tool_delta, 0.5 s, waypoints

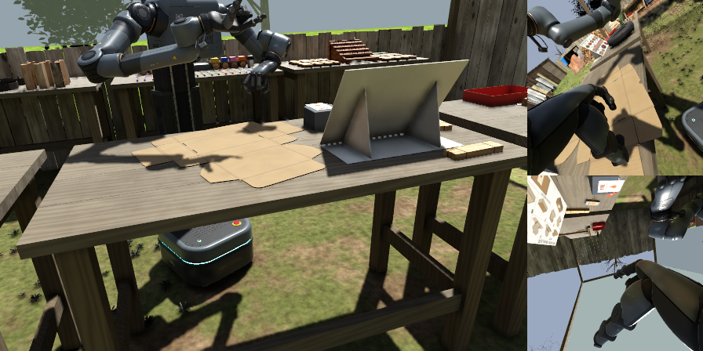R -39 -40 1238, 77 -56 -31, 55 34 77, 71, tips 17 -13 122, 29 105 124, 6 44 75, -13 40 67. L -35 270 1480, -7 99 -8, 71 11 70, 31, tips 18 -14 109, 27 -78 110, 6 -44 75, -13 -40 67. Base. Camera 1249, -2 39 92, 100 4 0

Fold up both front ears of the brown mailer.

R523457492532585588501t500500500i500501500m500500500r500499500 L500502500500501499501t500500500i501500500m500500500r500500500 B500500500
